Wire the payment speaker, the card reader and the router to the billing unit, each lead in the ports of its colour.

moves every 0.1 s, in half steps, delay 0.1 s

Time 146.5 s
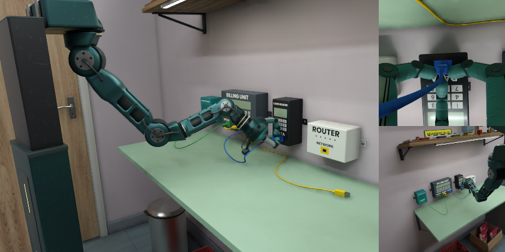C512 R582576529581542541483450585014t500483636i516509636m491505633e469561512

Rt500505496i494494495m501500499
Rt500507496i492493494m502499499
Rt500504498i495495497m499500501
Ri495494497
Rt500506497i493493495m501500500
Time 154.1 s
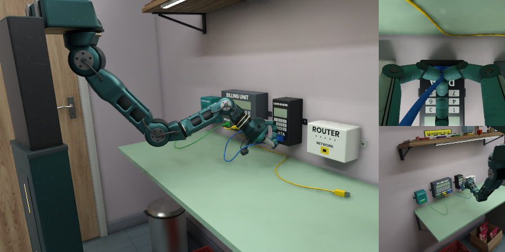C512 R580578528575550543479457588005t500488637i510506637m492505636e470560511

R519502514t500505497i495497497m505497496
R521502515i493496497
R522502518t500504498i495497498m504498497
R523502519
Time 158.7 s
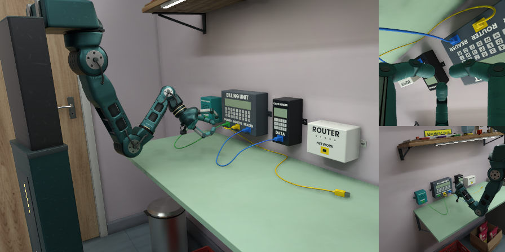C512 R524567559593534516522417551025t500479637i518511636m482510636e438574524

R405524554528490508500
R403522553527490510500
R403520553527490510500
R403520553527490514500
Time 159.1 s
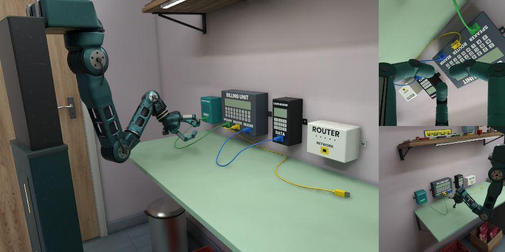C512 R506572569590534527523410537025t500479637i518511636m482510636e427577519

R402518552525490516500
R402516552523490516500
R403512550522490518500
R401512549521492520500
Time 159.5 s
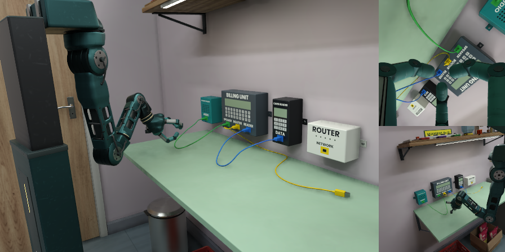C512 R486576581585537539530407522025t500479637i518511636m482510636e421578514

R401510549520492522500
R398508550519492523500
R398506550516492524500
R399504548515492526500
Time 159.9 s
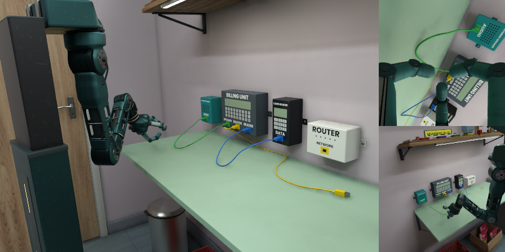C512 R462578593575543550545411509025t500479637i518511636m482510636e419578514

R399502548512492526500
R398500547510492525500
R398500547509492527500
R397498544506492528500
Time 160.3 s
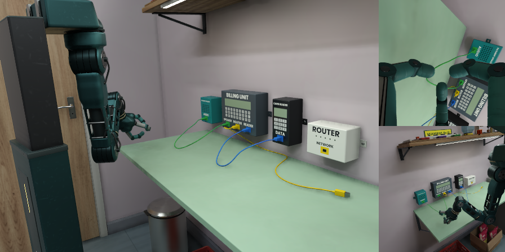C512 R440579603564551557560420504025t500479637i518511636m482510636e417578520

R398494543504494528500
R398492543504494528500
R398492543504494528500
R396490542502492527500
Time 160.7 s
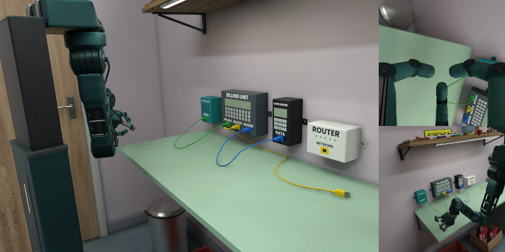C512 R421578612553559561573431504025t500479637i518511636m482510636e413576529

R395488541501492529500
R395488541499494528500
R397488540499494528500
R400486539499494528500
